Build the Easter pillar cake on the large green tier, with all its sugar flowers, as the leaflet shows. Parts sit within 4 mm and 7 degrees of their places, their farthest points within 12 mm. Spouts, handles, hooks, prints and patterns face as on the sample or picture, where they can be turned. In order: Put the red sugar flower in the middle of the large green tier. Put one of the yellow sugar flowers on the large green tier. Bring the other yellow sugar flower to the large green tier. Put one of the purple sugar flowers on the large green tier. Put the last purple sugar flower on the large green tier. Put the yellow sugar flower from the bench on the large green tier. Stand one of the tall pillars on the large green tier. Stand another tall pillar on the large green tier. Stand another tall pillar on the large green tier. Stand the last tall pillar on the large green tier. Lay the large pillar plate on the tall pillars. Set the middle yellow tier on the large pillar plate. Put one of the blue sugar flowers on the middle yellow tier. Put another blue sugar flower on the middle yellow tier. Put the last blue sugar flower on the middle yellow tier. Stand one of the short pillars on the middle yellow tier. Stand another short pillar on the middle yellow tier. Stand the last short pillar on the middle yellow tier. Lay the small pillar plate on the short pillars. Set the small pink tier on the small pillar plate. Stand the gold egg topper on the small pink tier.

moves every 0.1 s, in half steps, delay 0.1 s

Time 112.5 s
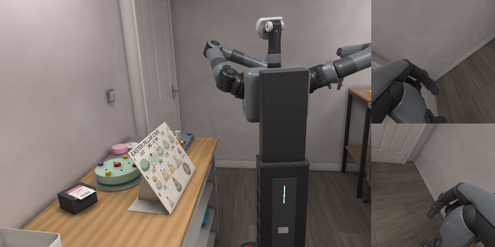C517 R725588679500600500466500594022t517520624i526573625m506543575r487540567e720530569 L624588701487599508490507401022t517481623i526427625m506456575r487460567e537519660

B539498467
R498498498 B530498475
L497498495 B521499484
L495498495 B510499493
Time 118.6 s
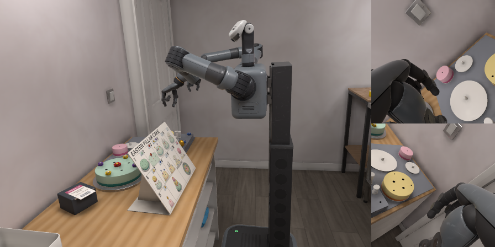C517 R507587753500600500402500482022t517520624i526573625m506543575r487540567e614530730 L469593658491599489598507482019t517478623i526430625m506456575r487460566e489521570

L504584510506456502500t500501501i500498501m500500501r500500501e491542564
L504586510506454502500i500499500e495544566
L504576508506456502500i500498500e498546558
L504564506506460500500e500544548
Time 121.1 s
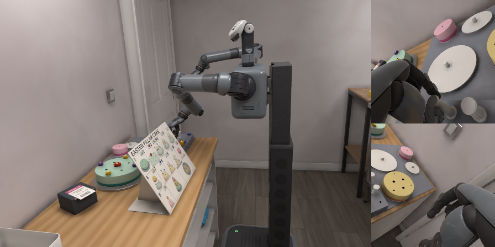C517 R507587753500600500402500482022t517520624i526573625m506543575r487540567e614530730 L469645661494600492593508536003t516468623i525439625m506456574r487460566e487553597

Lm500500497r500500497
Lt503483495m500500497r500500497
Lt504484495m500500497r500500497
Lm500500497r500500497
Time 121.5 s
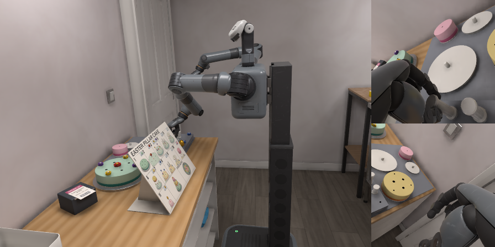C517 R507587753500600500402500482022t517520624i526573625m506543575r487540567e614530730 L469645661494600492593508536002t515466623i525440624m506456571r487460563e487552597

L500496500m500500497r500500497
L500480500
L500458498m500500497r500499497
L498438498e497460484
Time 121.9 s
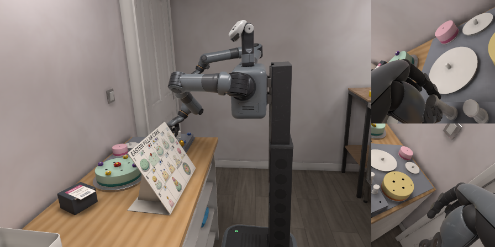C517 R507587753500600500402500482022t517520624i526573625m506543575r487540567e614530730 L469642661494600492593508536002t515466623i525440624m506456568r487460559e487551596

L496424494500500498500t505484495m500500497e497448478
L483408479r500499499e495440464
L466402463e492438442
L444422440500498500500m500499499r500499499e491450428
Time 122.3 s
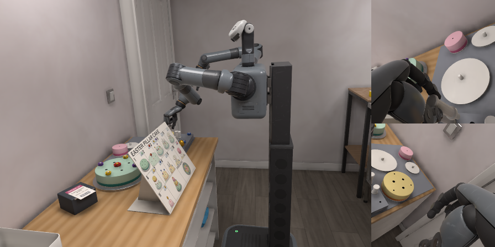C517 R507587753500600500402500482022t517520624i526573625m506543575r487540567e614530730 L467624658494600493593508535002t515466623i525440624m506456565r487458557e486541590

L429452421500496500500e491466418
L420480411e492484414
L416498408498496500500e495492420
L416508408e499496426
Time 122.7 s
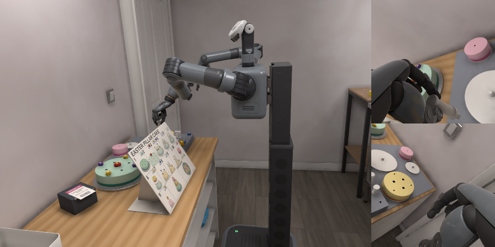C517 R507587753500600500402500482022t517520624i526573625m506543575r487540567e614530730 L451615641495600493593508537002t516466623i525440624m506455564r486458557e484533573

L416510406500496500500e501502428
L416510406e503506432
L418510407500498500500e506506440
L418510407e508508446
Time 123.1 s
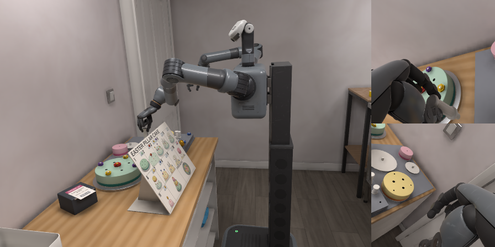C517 R507587753500600500402500482022t517520624i526573625m506543575r487540567e614530730 L433618621495600492592507539002t516466623i525440624m506455564r486458557e484533557

L416508408500496502500e508510452
L416508408e506512460
L418508409500498500500e505514466
L418510407500498500500e505514472
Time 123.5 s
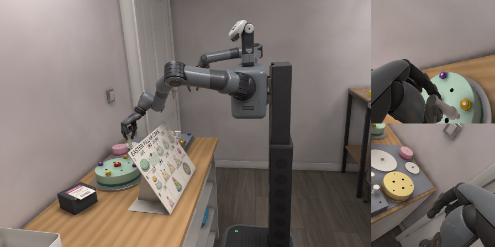C517 R507587753500600500402500482022t517520624i526573625m506543575r487540567e614530730 L414620600495600492591507541002t516466623i525440624m506455564r486458557e486535547

L420510409500496500500
L427506419
L439506431500498502500
L454506450
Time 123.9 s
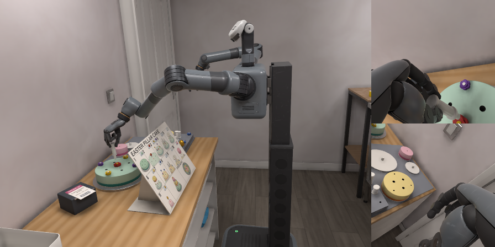C517 R507587753500600500402500482022t517520624i526573625m506543575r487540567e614530730 L397622582496600492590507543002t516466623i525440624m506455564r486458557e486539542

L467508467
L477514477
L485518483t506484495i499517493
L492512490
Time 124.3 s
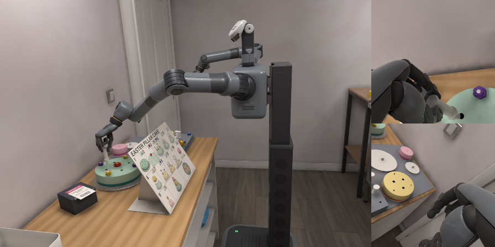C517 R507587753500600500402500482022t517520624i526573625m506543575r487540567e614530730 L390624574496600492590507543002t516466623i525440624m506455564r486458557e486543542

hold
hold
hold
hold
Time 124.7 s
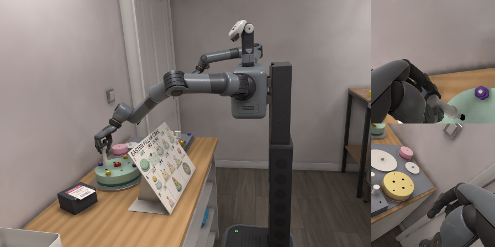C517 R507587753500600500402500482022t517520624i526573625m506543575r487540567e614530730 L390625573495600492590508543003t517467623i525440624m506455564r486458557e485544542

L498510502498500500500
L496520500496500498500e493506518
L496522500
L496516500498500500500
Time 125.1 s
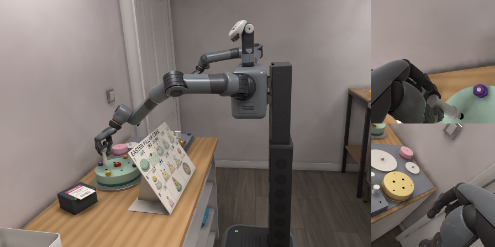C517 R507587753500600500402500482022t517520624i526573625m506543575r487540567e614530730 L389628573496599490590507543003t517467623i525440624m506455564r486458557e485545544

L500514500
L500510498
hold
L500504500
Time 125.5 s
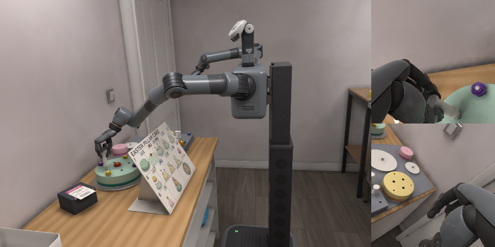C517 R507587753500600500402500482022t517520624i526573625m506543575r487540567e614530730 L389631573496599490590508543003t517467623i525440624m506455564r486458557e484547545

hold
Lt503483494
hold
L502508500
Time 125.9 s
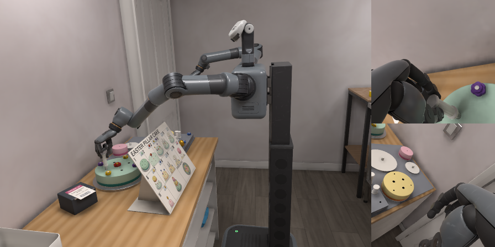C517 R507587753500600500402500482022t517520624i526573625m506543575r487540567e614530730 L389631573496599490590508543003t517467623i525440624m506455564r486458557e484547545

L502516500
L502524500
L500528500500500498500
L500532498
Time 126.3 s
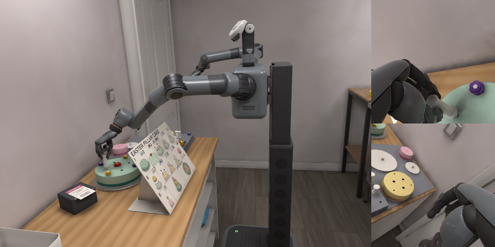C517 R508587753500600500402500482022t517520624i526573625m506543575r487540567e614530730 L389633574496599490590508543002t516466623i525440624m506455564r486458557e484548545

L500532498
L500532498
L500528498
L502522498
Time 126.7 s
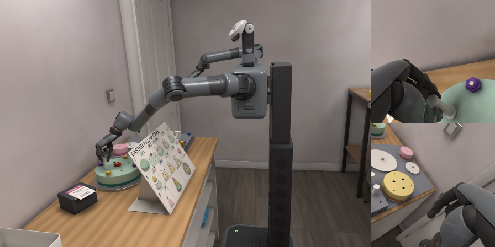C517 R508587753500600500402500482022t517520624i526573625m506543575r487540567e614530730 L389637574496599490590508543002t516466623i525440624m506455564r486458557e483551546

hold
hold
hold
L502510498t502492498i499509497
L502500498t501500500i500500501
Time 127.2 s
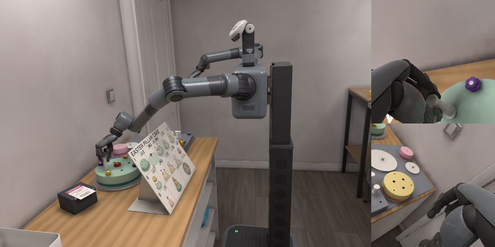C517 R508587753500600500402500482022t517520624i526573625m506543575r487540567e614530730 L389637574496599490590508543002t516466623i525439624m506455564r486458557e483551546

L500500498t500501500i500499500
Lt500502500i500499500
Lt500502500i500498499
L500496500t500502500i500498500
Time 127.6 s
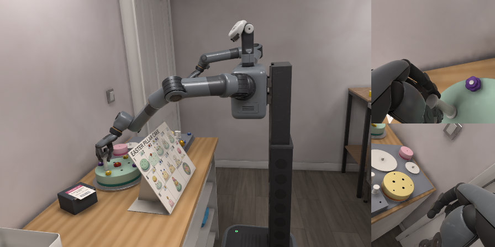C517 R507587753500600500402500482022t517520624i526573625m506543575r487540567e614530730 L389637573497599490590507543005t516468623i525437625m506455564r486458557e483551546

L500480500t501509500i501491500m500501504r500501504
L502460500m500500506r500501505e504474492
L510452508i501495500m500500506r500500506e508464490
L523456521500498500500t500504500m500500506r500501506e506466494
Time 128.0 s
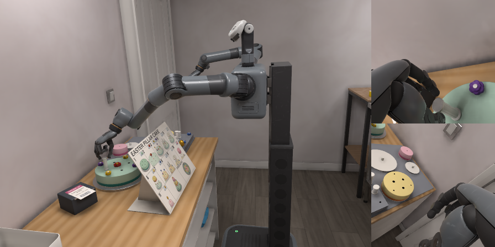C517 R507587753500600500402500482022t517520624i526573625m506543575r487540567e614530730 L389631574496599490590508543017t516476623i526429625m506456568r487459560e484548545

L546474546500492500500m500501505r500501505e504474500
L567494569500486500500m500501504e500482512
L581506581500484500500e497484522
L587510586500486500500r500500501
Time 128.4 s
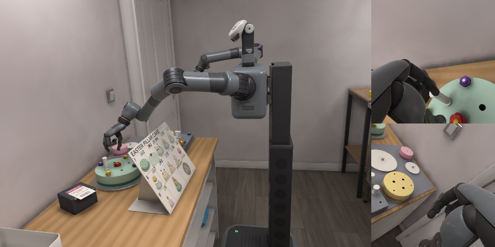C517 R507587753500600500402500482022t517520624i526573625m506543575r487540567e614530730 L401627585497599490587508549019t516478623i526429625m506457574r487460566e485542545

L588510588500486500500
L590512588500486500500e490498546
L588512588500484500500e490500556
L588510588500484500500m500500501e492502558
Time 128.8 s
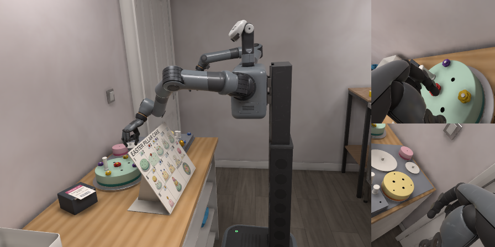C517 R507587753500600500402500482022t517520624i526573625m506543575r487540567e614530730 L420629604497599490581508558019t516478623i526429625m506457574r487460567e483540552

L588510590502486498500e494506560
L588510588502486498500
L589510586500486500500
L589510586500486500500
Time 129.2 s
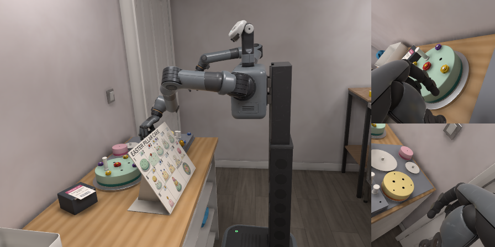C517 R507587753500600500402500482022t517520624i526573625m506543575r487540567e614530730 L440631623498600491574508567019t516479623i526429625m506457575r487460567e482542566

L587510586500486500500e507518580
L583510581500486500500e513516583
L571508571500486500500
L558510556502488500500
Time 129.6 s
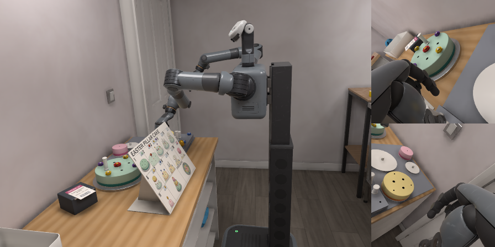C517 R507587753500600500402500482022t517520624i526573625m506543575r487540567e614530730 L458633641499599490566508575019t516479623i526429625m506457575r487460567e483546583

L540516540
L527522525500498498500
L514514511
L504506502
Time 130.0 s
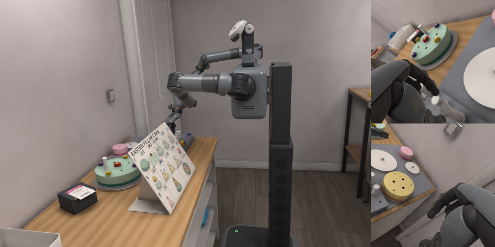C517 R507587753500600500402500482022t517520624i526573625m506543575r487540567e614530730 L466637649500600490562508578019t516479623i526429625m506457575r487460567e486551592

hold
hold
hold
hold
L500520498
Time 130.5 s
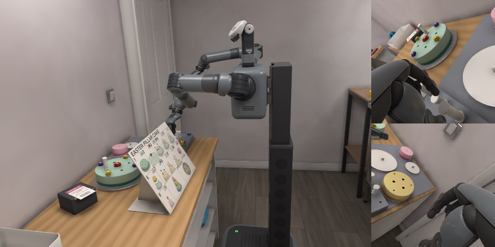C517 R507587753500600500402500482022t517520624i526573625m506543575r487540567e614530730 L466637649500600490563508578019t516479623i526429625m506457575r487460567e486552593

L500540496t501498500i500502500
L500540498t500493500i499507500
L500530500t501489500i499511500
Lt500490500i499511500
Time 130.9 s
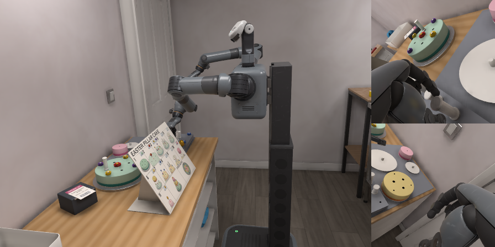C517 R507587753500600500402500482022t517520624i526573625m506543575r487540567e614530730 L466644649500600490563508578013t517475623i525433625m506457575r487460567e486556594

L500504500t500492500i499505500
Lt500503501i500501500
Lt501496498i499507497m500500499r500500499
Lt502490496i499514494m500500497r500500497
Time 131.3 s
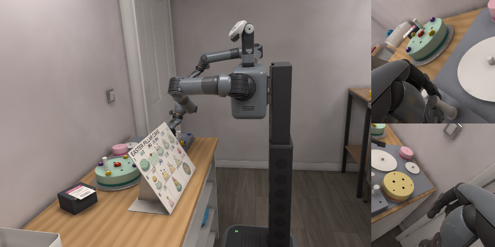C517 R507587753500600500402500482022t517520624i526573625m506543575r487540567e614530730 L466645649500600490562508578006t516470624i525439625m506457575r487460567e486557594

Lt502483494i498517493
Li499515494m500500497r500500497
Lt503484495m500500497r500500497
L500496498m500500497r500500497
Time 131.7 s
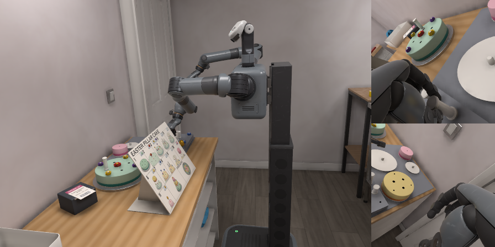C517 R507587753500600500402500482022t517520624i526573625m506543575r487540567e614530730 L466645649500600490563508578003t515469622i525442624m506457572r487460563e486557594

L500480498m500500497r500500497
L500460500m500500497r500500497e498468494
L498442498
L494432490m500500497r500499497
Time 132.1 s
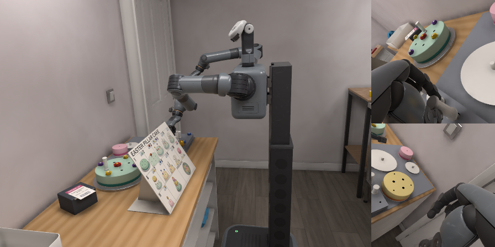C517 R507587753500600500402500482022t517520624i526573625m506543575r487540567e614530730 L466639649500600491563508578003t515468622i525442624m506456568r487459560e486554593

L477428469
L460432444m500500497
L445450422500498500500
L436472407500496500500t505484495m500499498r500499499e491468420
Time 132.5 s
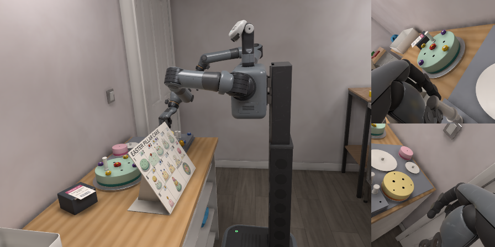C517 R507587753500600500402500482022t517520624i526573625m506543575r487540567e614530730 L460625640499600491563508578003t515468622i525442624m506456565r487459557e484544584

L432488401500496500500
L430492403500496500500
L432494403
L432496401498496500500e507488430
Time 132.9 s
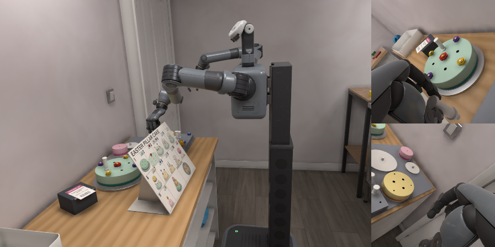C517 R507587753500600500402500482022t517520624i526573625m506543575r487540567e614530730 L445622619500600491560507580003t516469623i525441624m506455564r486458556e482539566

L432496401e511488436
L432494403500498502500e512492440
L432494403500498502500e514498441
L432492403500496500500e514500449
